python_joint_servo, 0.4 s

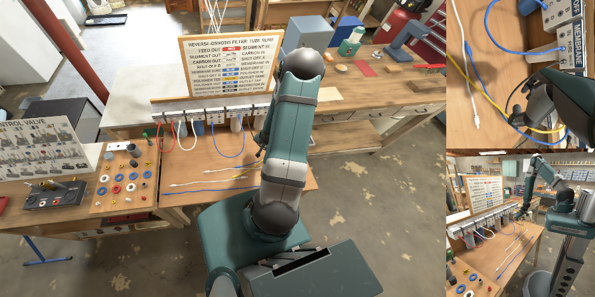R joints 29 47 128 -25 -53, 425 -224 160, -16 -46 -87, 94 20 -28, 20, tips 17 23 107, 17 71 107, 6 43 74. Torso joints 843. Base. Head -18 58. Camera 5 152 980, 50 -16 -85, -31 -95 0
arm.servo_j([0.510, 0.823, 2.237, -0.436, -0.918])
arm.gripper.move(0.020)
arm.move_thumb(0.017, 0.023, 0.107)
arm.move_index(0.017, 0.071, 0.107)
arm.move_middle(0.006, 0.043, 0.074)
torso.move(0.843)
base.move(0.000, 0.000, 0.000)
head.move(-0.314, 1.017)

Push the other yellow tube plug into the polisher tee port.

arm.servo_j([0.396, 1.034, 2.361, -0.852, -0.288])
arm.move_thumb(0.018, 0.023, 0.107)
